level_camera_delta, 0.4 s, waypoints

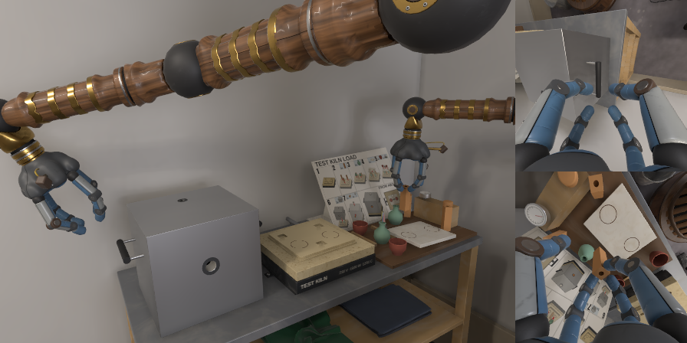R 529 414 1243, -5 100 2, -86 -3 -51, 93, tips 0 -85 179, 20 0 180, 0 28 179, -20 0 180. L -423 301 781, 40 89 22, -20 32 -93, 47, tips 0 34 179, 34 0 178, 0 -34 178, -34 0 178. Base. Camera 600, -1 26 97, 100 5 0

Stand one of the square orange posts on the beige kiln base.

R408495463501501505500i491500496m500500500r510500495 L500500500500500500501i500500500m500500500r500500500 B500500500
